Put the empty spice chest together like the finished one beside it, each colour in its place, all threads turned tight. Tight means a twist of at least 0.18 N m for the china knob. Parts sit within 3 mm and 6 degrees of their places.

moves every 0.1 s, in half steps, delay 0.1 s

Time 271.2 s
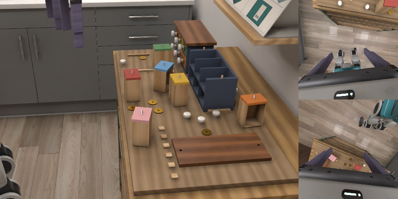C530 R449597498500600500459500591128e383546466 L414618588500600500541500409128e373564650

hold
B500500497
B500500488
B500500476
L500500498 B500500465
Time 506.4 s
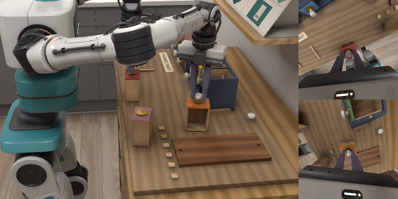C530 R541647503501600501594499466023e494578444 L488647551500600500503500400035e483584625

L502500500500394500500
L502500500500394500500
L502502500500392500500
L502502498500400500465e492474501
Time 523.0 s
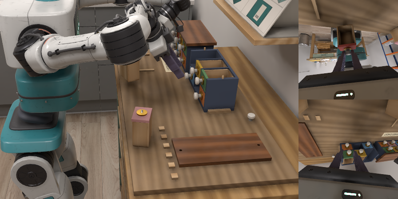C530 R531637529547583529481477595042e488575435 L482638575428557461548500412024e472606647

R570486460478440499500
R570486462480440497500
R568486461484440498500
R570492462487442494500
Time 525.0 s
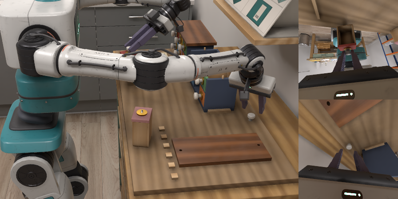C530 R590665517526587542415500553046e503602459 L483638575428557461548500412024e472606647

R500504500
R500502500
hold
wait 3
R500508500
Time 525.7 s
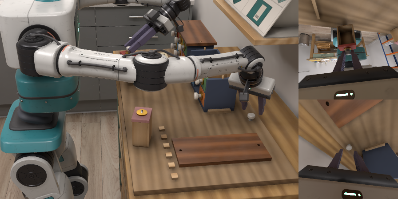C530 R590665517527587542415500553046e503602458 L482638575428557461548500412024e472606647

R498516498
R498524498
R500528500
R500526500
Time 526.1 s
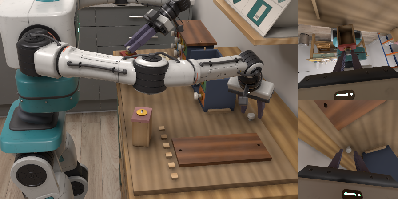C530 R590670517527587542415500553046e503605458 L482638575428557461548500412024e472606647

R500518500
R500508500
hold
hold
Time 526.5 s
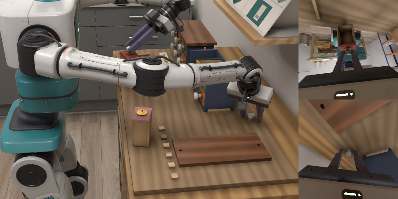C530 R590673517527587542415500553046e503606458 L482638575428557461548500412024e472606647

R500500500500500500460
R500500500500500500460
R500500500500500500460
hold
R500500500500500500463
hold
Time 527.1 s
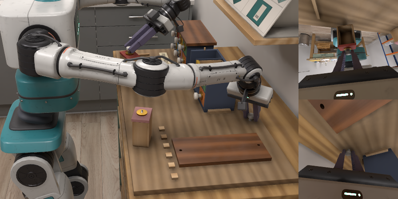C530 R590673517527587542415500553024e503606458 L482638575428557461548500412024e472606647

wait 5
R498496500498498500500 L502500500501500496500
R494490497496496499500 L506502499501502492500
R481478493490486497500 L513504496502502484500
R464468487485470494500e494466473 L517504494504502474500e500496500
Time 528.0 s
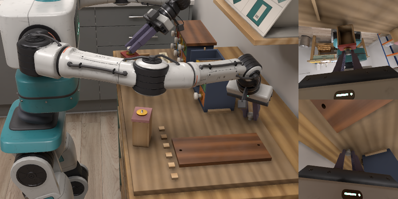C530 R588670517526588540413503549024e503604457 L484638574432562462547498412024e472605647

R436462479473448492500e489456466 L523506493507502465500e495474505
R413462471465430493500e487456464 L529508492510504457500
R398468463460416494500e483458463 L536508491511506449500
R393468460460408498500e482458469 L542508490514508443500
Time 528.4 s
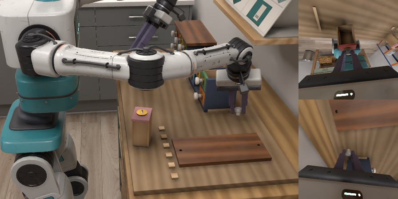C530 R570662511515595528401516499024e499594448 L490640573454584469542490410024e472599648

R390468462463404503500 L542512492516508442500
R388466462467402507500 L539514493517508440500
R389468460472400514500 L537518497517510440500
R389466460475400519500e490476488 L532520501521510440500
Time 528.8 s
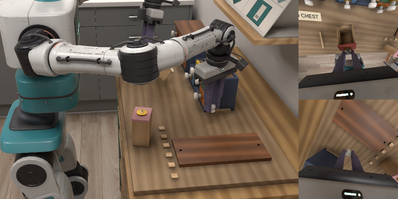C530 R546655502498600507429504430024e496588443 L499643571495599484530486406024e470593649

R388464462480400523500e489474490 L528522502522510443500
R388464462484400528500e489478490 L524524503522510445500
R388464462489402535500e493488493 L523524505521508449500
R390462462492404539500e490472497 L525520506519508454500
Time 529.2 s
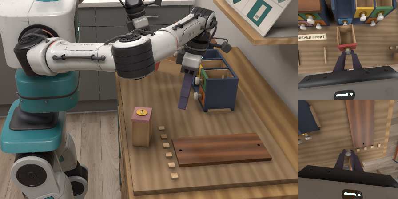C530 R522648493481597487497486401024e493584440 L505649572536593499518492402024e471590647

R394466463496408542500e482442501 L526514504515506466500
R400470466500418542500e483450504 L525510506512504475500
R419480472503436539500e494484501 L523508505508502483500
R442492482504454531500e500504498 L520504503506500489500
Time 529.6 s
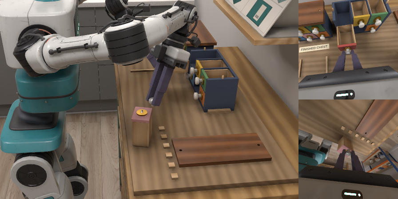C530 R501641486467589469558493419024e490575439 L510651573555583506513498401024e474591644

R467498489501472518500 L514502502503500494500
R486502496501488508500 L508500501
hold
R500502500
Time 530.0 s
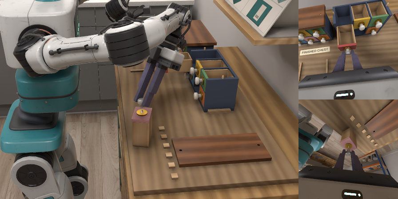C530 R497641484464587466568500427024e491576439 L512652573557582507513499401024e474591644

L500500500
hold
hold
R500502500 L504500501
R500506502 L508498501
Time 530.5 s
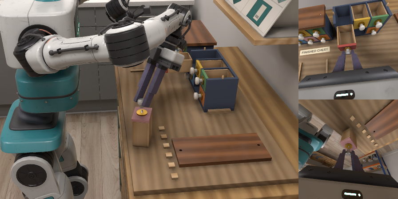C530 R497642484464587466568500427024e491577439 L512652573557582507513499401024e474591644

R498512502500500502500 L510498501
R498514502 L512498500
R500516500 L512498500502500498500
R500516500 L512498502
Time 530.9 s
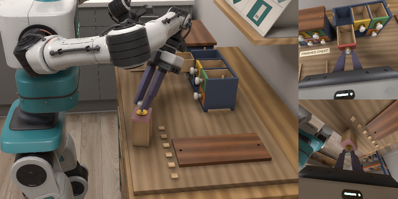C530 R497645485463586466568500427024e491578439 L515652573557582507513500401024e474591643

R500512500 L510498501
R500516500 L508500501
hold
hold
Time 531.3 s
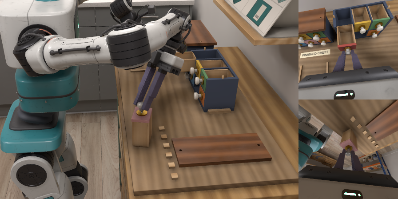C530 R497645485463586465568499427024e492578440 L516651574557581508513500401024e474591643

L502500498
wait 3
L502500498
L505500497
hold
hold
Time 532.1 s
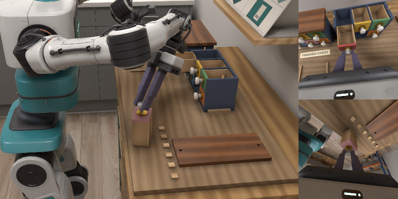C530 R497645485463586465568499427024e492578440 L517652574557581508514500401024e474591643

hold
R500512498
R500506498
R500496498
R500488500
R500482500500500498500
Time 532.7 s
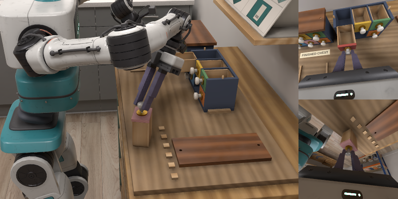C530 R497644485463586466568500427024e491578439 L517652574557581508514500401024e474591643

R500486500
R500492500
hold
hold
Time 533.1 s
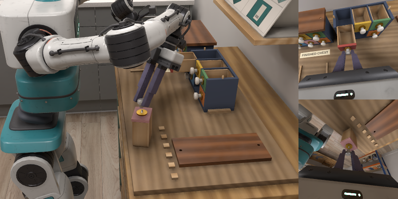C530 R497641485464587466568500427024e491577439 L517652574557582508514500401024e474591643

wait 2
R500504500
R500508500
R502512500e502498502
R502514500
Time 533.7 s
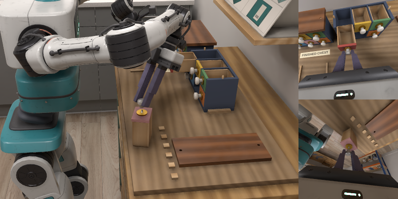C530 R497643485464587466568499427024e491577440 L517652574557582508514500401024e475591643

R500516500502500500500
R500516500
R500512498
R500508500
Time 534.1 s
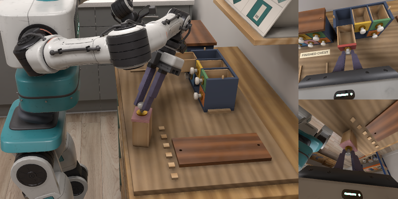C530 R497646485463587466568500427024e492578439 L517652574557582508514500401024e475591643

R500504500
hold
hold
R500504498500500500500 L508498499
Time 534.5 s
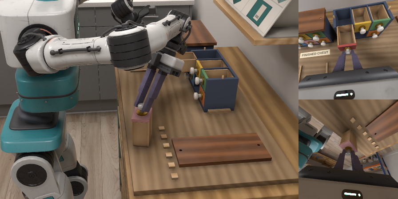C530 R497646485463587466568500427024e492579439 L517652574557582508514500401024e475591643

L520498501
L536500503
L546500505
L554500506
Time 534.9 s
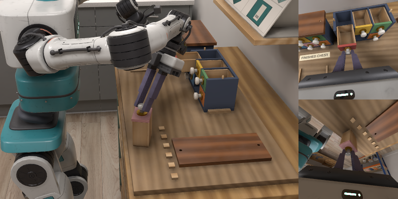C530 R497646485463586466568500427024e492579440 L524652575557582508514500401024e474591643

L558498506
L556498506
L550498505
L538500503
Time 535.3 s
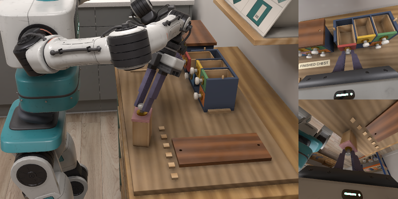C530 R497646485463586466568500427024e492579440 L536651576557582508514500401024e475592643

L528500502
L518500501
L510502499
hold
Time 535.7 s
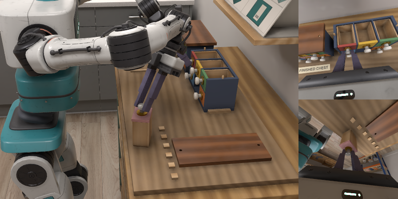C530 R497646485463587466568500427024e492579440 L540651577557582508514500401024e475592642

hold
hold
R502502500
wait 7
R502500500500500500511
hold
hold
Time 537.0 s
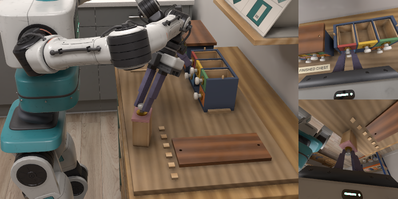C530 R497646485463586466568500427024e492579440 L540652577557582508514500401024e475592642

hold
R500502498502500498500
R500504498507500493500
R502506500514500486500
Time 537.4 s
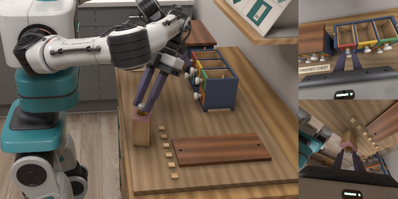C530 R497646485464587467568500427035e491579438 L540652577557582508514500401024e475592642

R502504500523500477500
R504502501529500468500
R504500503531500466500
R506500503531500468500
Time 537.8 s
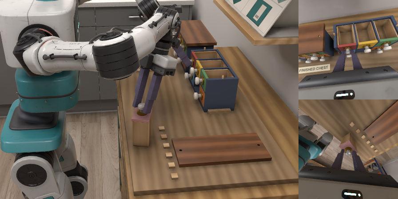C530 R497647485483597484568499427035e480581424 L540652577557582508514500401024e475592642

R506500503524500475500
R504500501516500484500
hold
R502500500502502498500
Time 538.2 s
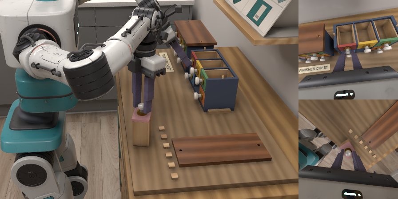C530 R498647486500600500568500427035e471584416 L540652577557582508514500401024e475592642

hold
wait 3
R500502498
R502504498
hold
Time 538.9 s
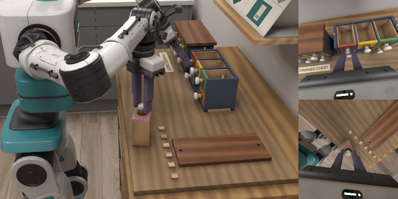C530 R498647486500600500568500426035e471585416 L540652577557582508514500401024e475592642

hold
R500500500500500500465
hold
hold
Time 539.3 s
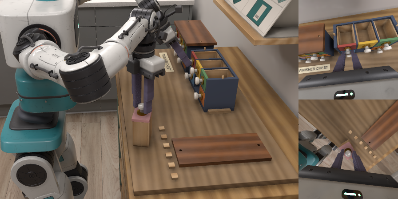C530 R498647486500600500568500426033e471585416 L540652577557582508514500401024e475592642

hold
hold
R502502498500514500500
R502504498500538500500e498492502
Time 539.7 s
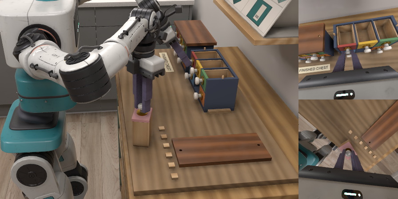C530 R498647486500600500565500424024e471585416 L540652577557582508514500401024e475592642

R502508500500554502500
R502510500500560500500
R502510498500560500500
R502512498500560500500
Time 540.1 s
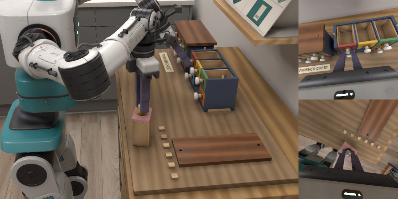C530 R498647486500600500527500404024e471583416 L540652577557582508514500401024e476592642

R502512500500560502500e498496498
R502510500500558500500e498494500
R502510500500558500500e498496500
R502510498500560500500
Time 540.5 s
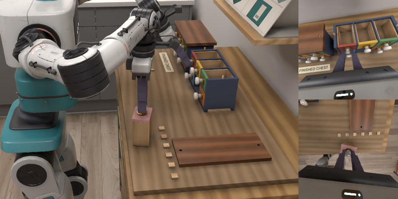C530 R498647486500600500483500401024e471582416 L540652577557582508514500401024e476593642

R502510500500560502500
R502510500500560500500
R500510500500560500500
R502510498500558500500
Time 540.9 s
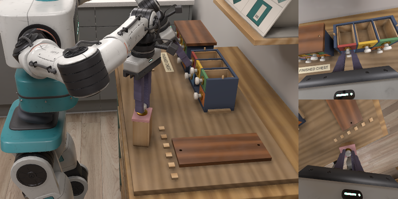C530 R498647486500600500441500419024e471582416 L540652577557582508514500401024e475593642

R502510500500558502500e498494498
R502510500500560502500e498492500
R502510500500560500500e498496500
R502510500500560500500e498498498
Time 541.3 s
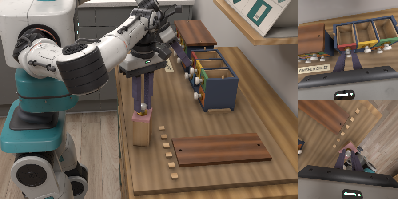C530 R498647486500600500412500452024e470580416 L540652577557582508514500401024e475593642

R502510500500560500500e498496498
R502510500500558500500
R502510500502558500500
R502510500502560500500
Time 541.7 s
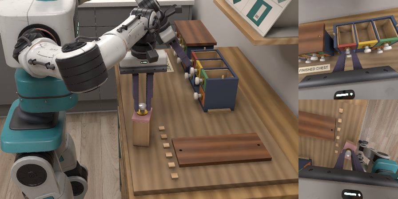C530 R498647486500600500400500495024e470580416 L540652577557582508514500401024e476592642

R502510500500560500500
R502510500500558500500
R502510500500558500500e498494500
R502510500500560500500e498492502
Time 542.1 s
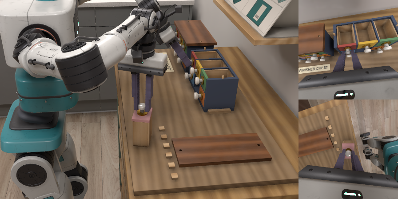C530 R498647486500600500408500539024e470579416 L540652577557582508514500401024e476592642

R502510500500560500500e498496500
R502510498500560500500e498498500
R502510498500560500500e498498498
R502510500500560500500e500498500
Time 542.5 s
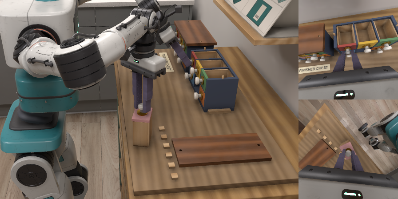C530 R498647486500600500434500575024e469577416 L540652577557582508514500401024e476593642

R502510500500558500500e500496500
R502510498500558500500e498498500
R502510498500560500500e498498500
R502510500500560500500e500498500
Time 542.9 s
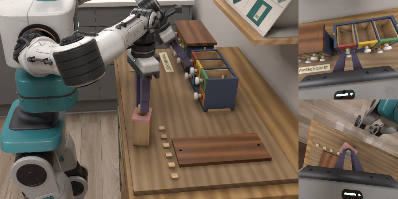C530 R498647486500600500473500596024e469576417 L540652577557582508514500401024e476593642

R502510500500560500500e500496500
R502510498500558500500e498496500
R502510498502558500500e496498499
R502510498500560500500
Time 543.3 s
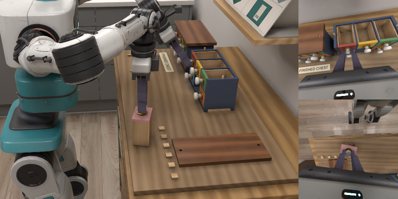C530 R498647486500600500517500599024e468575417 L540652577557582508514500401024e476593642

R502510500500560500500
R502510498500560500500
R502510498500560500500
R502508498500558500500e496492499
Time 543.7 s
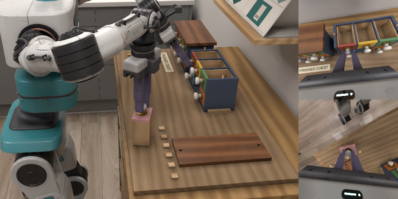C530 R498647486500600500559500581024e468574417 L540652577557582508514500401024e476593642

R502506498500558500500
R502504498500560500511
R502504498500544500500
R502504500500520500500
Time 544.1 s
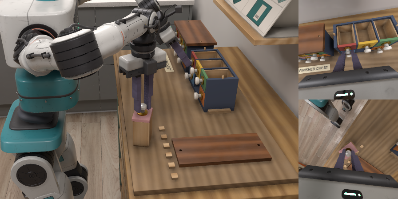C530 R498647486500600500585500552024e468573417 L540652577557582508514500401024e475592642

hold
hold
hold
R500500498502452500500
R500498498502402500500e500510498
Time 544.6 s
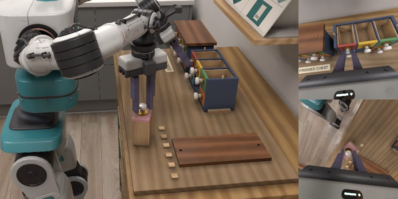C530 R498647486500600500584500554035e468574417 L540652577557582508514500401024e475592642

R500498498500386500500
R502498500500384500500
R502500500500384500500e504506501
R502502500500384500500
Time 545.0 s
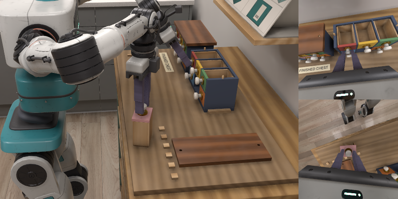C530 R498647486500600500513500599035e469576417 L540652577557582508514500401024e475592642

R500502500500384500500
R502502498500384500500e504510499
R502502498500384500500
R502500500500384500500
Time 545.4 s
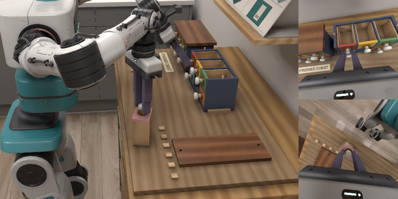C530 R498647486500600500432500573035e470578416 L540652577557582508514500401024e475592642

R500500500500386500500e501506496
R500500500500386500500
R502502500500384500500
R502502498502384500500e500508498
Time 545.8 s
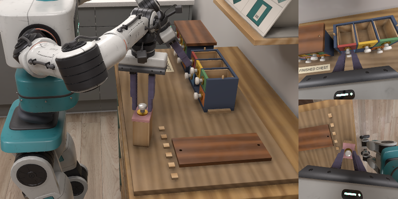C530 R498647486500600500400500494035e471580416 L540652577557582508514500401024e475592642

R502500498502384500500
R500500500500384498500
R500502500500384498500e502508500
R502502500500384500500
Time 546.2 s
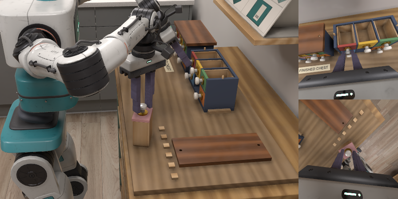C530 R498647486500600500441500419035e471582416 L540652577557582508514500401024e475592642

R502500498500386500500
R500500498500386500500e500504500
R500502500500384500500
R502502500500392500465
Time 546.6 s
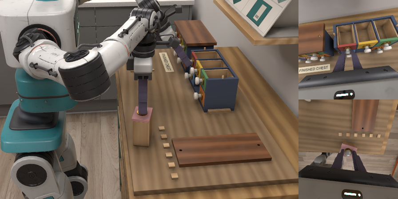C530 R498647486500600500524500403035e471583416 L540652577557582508514500401024e475593642

R502502500500432500500
hold
hold
hold
